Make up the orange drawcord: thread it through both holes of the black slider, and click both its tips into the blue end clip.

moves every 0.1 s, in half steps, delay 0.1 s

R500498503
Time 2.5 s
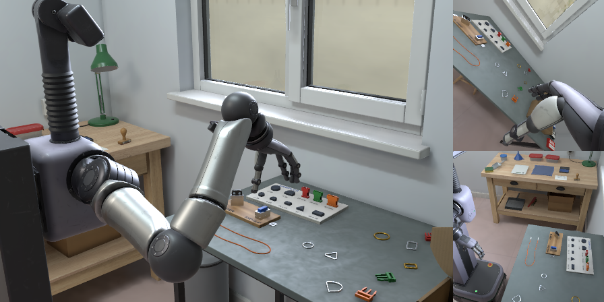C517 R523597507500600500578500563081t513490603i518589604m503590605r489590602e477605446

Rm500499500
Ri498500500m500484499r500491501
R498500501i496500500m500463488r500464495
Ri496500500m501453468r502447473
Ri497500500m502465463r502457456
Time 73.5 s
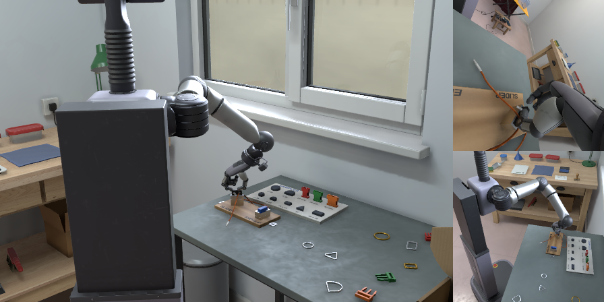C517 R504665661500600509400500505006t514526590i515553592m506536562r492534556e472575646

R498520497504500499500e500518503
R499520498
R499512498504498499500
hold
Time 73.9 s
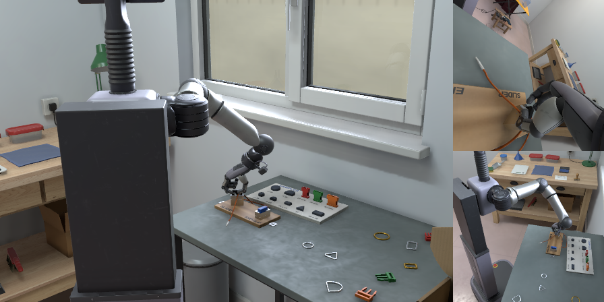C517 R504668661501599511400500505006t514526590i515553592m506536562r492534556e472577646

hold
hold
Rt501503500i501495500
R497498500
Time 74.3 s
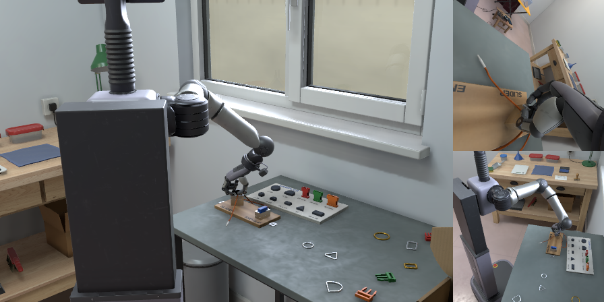C517 R504669661501599512400500504006t514526590i515553592m506536562r492534556e473578646

Rt500503500i500495500
Rt500503500i501495500
Ri501495499
Rt500503500i501495499
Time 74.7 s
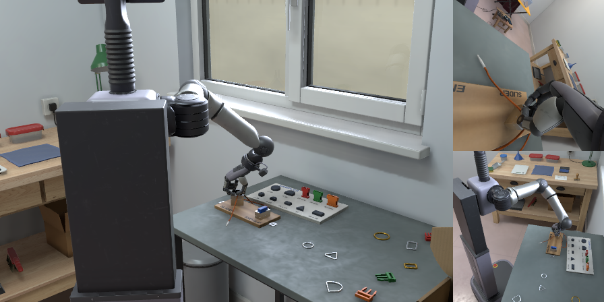C517 R504669661501599512400500504000t515530590i516546592m506536562r492534556e472578646

Rt500504500i500499500
Rt500500499i500499499
Rt500502498i500497498m500500499r500500498
Rm500500497
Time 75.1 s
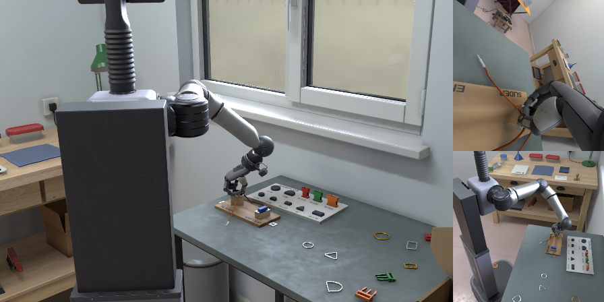C517 R504669661501599512400500504000t515531590i516544592m506536562r492534555e472578646

Rt500502499r500500497
Rm500500497
Rr500500498
Rm500500498
hold
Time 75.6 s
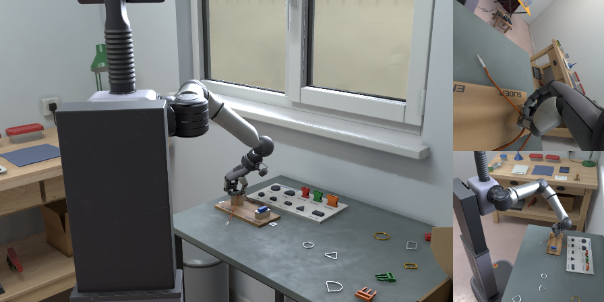C517 R504669661501599512400500504000t515531590i516544591m506537557r492534552e472578646

hold
R497498485
R497498471500502500500
R488500455496506501500
R479502446491512501500
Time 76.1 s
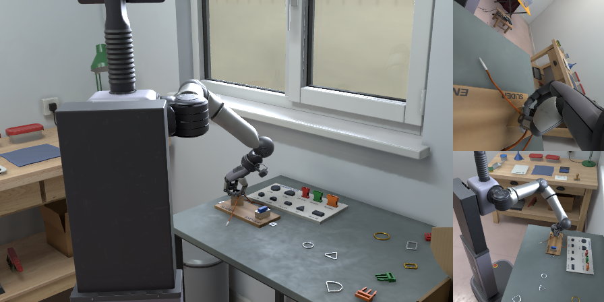C517 R503669658501599511400500505000t515531590i516544591m506537557r492534551e472577646

R465506449482522503500
R455510456475530503500
R448512463472534505500
R446512465470536506500
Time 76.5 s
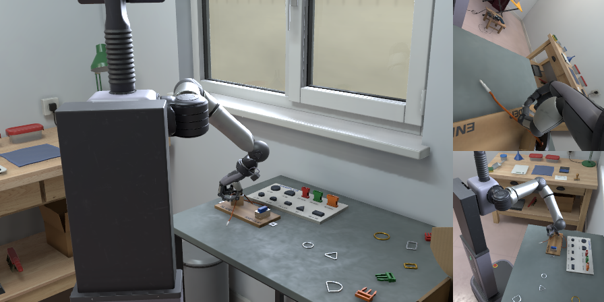C517 R498670650500600501402500518000t515531590i516544591m506537557r492534551e469576646

R447512466470538509500m500500499r500501499
R447514466470538509500t500503499
R449520469472536512500r500501498
R455528470475534513500
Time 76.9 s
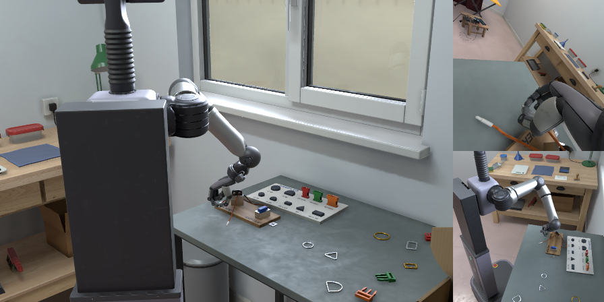C517 R489673644494599484408500539000t515531590i516544592m506537556r492535551e465576645

R467534477478528510500
R477538484484522509500
R487536492
R495530496
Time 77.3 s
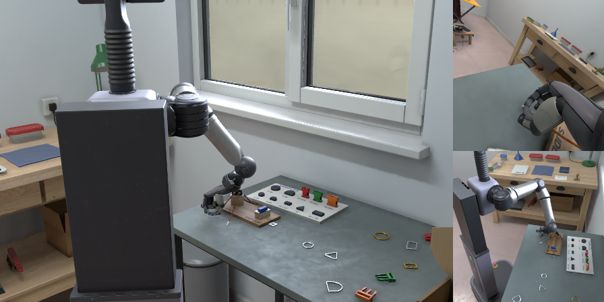C517 R483679640484595474416500554000t515531590i516544592m506537556r492535549e467581646

R498520497
hold
hold
hold
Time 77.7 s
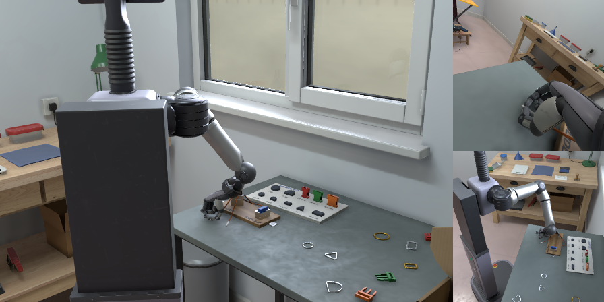C517 R483682640483595474416500554000t515531590i516544592m506537556r492535549e467583645

hold
Rt500501499i500498499
Rt500499500i500499500
Rt500498500i500502500
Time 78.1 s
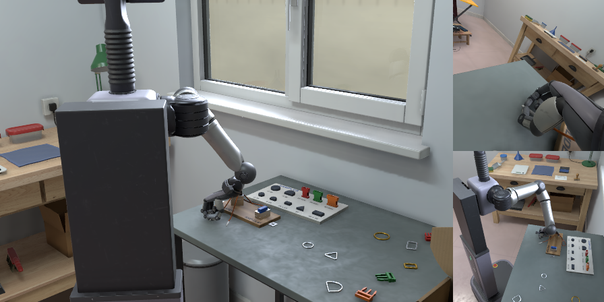C517 R483682640483595474416500554000t514531590i516544592m506537556r492535549e467583645

Rt500497500i500503500
Rt500494500i499509500m500500501r500500501
Ri499509500m500500503r500499503
Ri499507500m500500505r500499504
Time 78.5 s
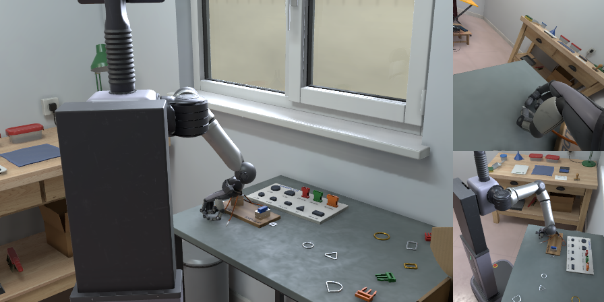C517 R483682640483595474416500554003t514527590i515549592m506536557r492535550e467583645

Rr500499504
R501488502500498500500r500499503
R505468504500496500500m499500501
R518456502502488499500r500500501
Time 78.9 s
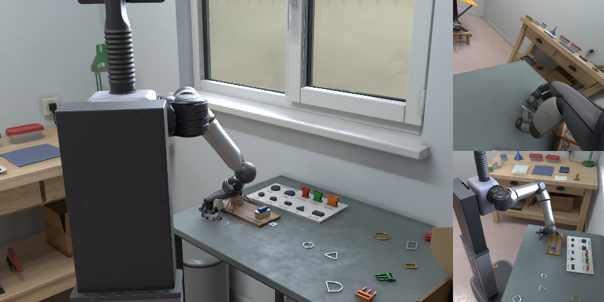C517 R483681640483595474416500554008t514525590i515554592m506536561r492534555e467583645

R534456493503476498500m500500501
R552468483505466497500
R566482476505460497500
R563496475506462498500e524528500
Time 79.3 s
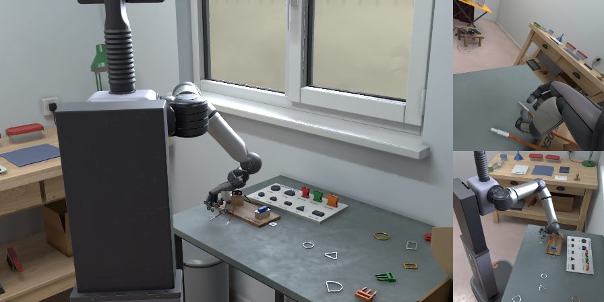C517 R490675639488596474409500541008t514525590i515554592m505536562r492534555e468579646

R553506478504468499500
R534510486503478500500
hold
hold
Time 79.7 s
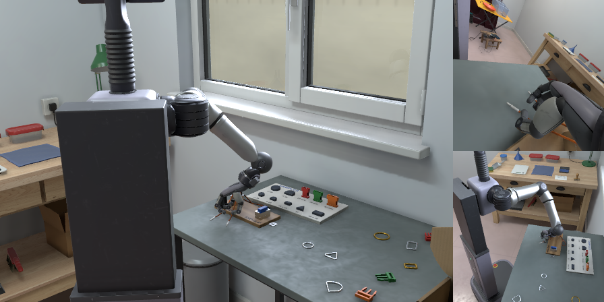C517 R499676636493596475403500525008t514525590i515554592m506536562r492534555e472583646

hold
R497498500500500497500
hold
hold
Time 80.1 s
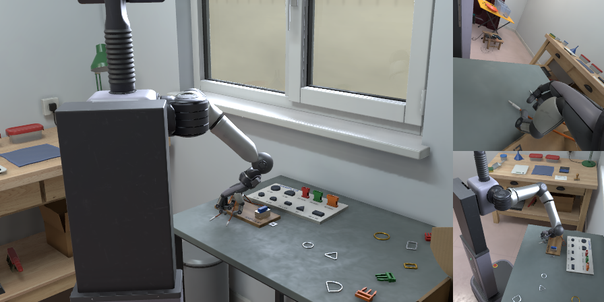C517 R499676636494597475403500524008t514525590i515554592m506536562r492534555e472584646

R499498498500500500500
hold
hold
hold
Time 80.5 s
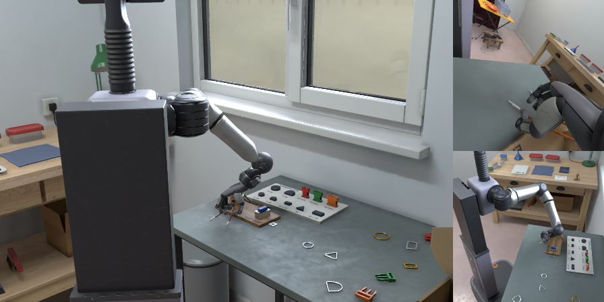C517 R499676636494597474403500524008t514525590i515554592m506536562r492534555e472584646

R492514496500496500500
R485526493500494500500
R484532491
R488528494502496499500
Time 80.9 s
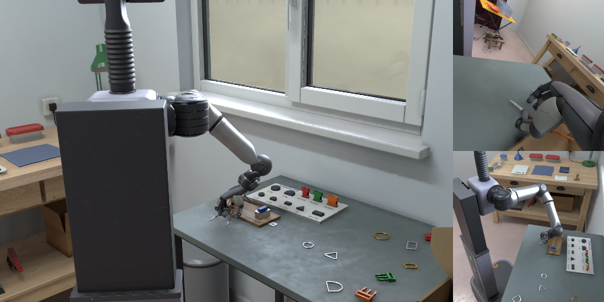C517 R498679635494596474402500522008t514525590i515554592m506536562r492534555e472585645

R493524493
R497520495
R497512495
hold
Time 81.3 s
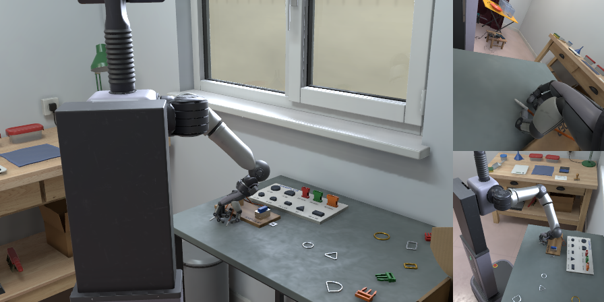C517 R497683634495597475402500521008t514525590i515554591m506536562r492534555e472588645

Rt500500501
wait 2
Rt500504501i500496501
hold
Ri500496501
Rt500502500i501495500
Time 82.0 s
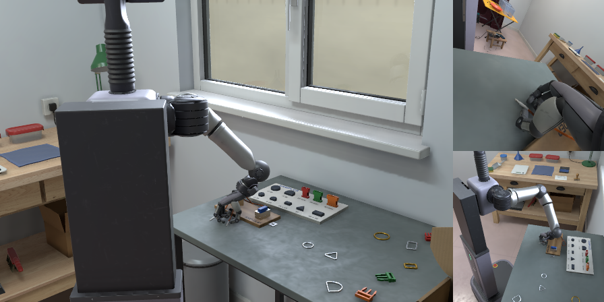C517 R497683634495597475402500521004t515527590i515551591m506536562r492534555e472588645

Ri501495500
Rt500497500i501495500
Ri500496500
Rt500499500i499500500
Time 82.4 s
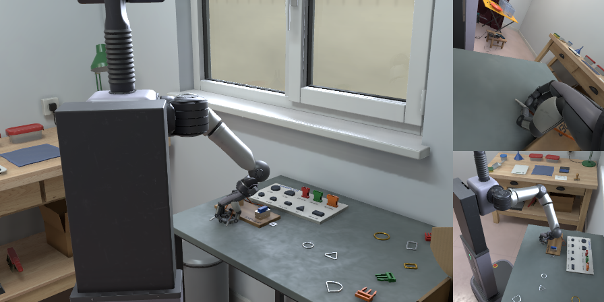C517 R497683634495597475402500521000t515528590i516546591m506536562r492534555e472589645

Rt501510496i501493495m500500499r500500499
Rt502519490i503485488m500500497r500500497
Rt503523486i505481485
Ri505481484m500500497
